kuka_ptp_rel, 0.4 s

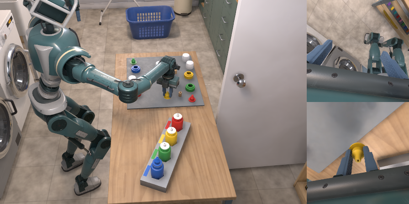R joints 86 70 -89 92 -92 88 -10, 460 -422 899, 0 -1 -100, 54 -84 1, 25. L joints 118 87 -84 126 -68 116 -136, 286 366 1077, 1 0 -100, 0 -100 0, 110. Torso joints 353. Base. Camera -303 -1442 2017, 40 61 -68, 84 -55 0

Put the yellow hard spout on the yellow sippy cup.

R: PTP_REL {A1 3.35, A2 10.03, A3 3.62, A4 -0.14, A5 1.29, A6 6.59, A7 -10.27}
R: GRIP(21.3)
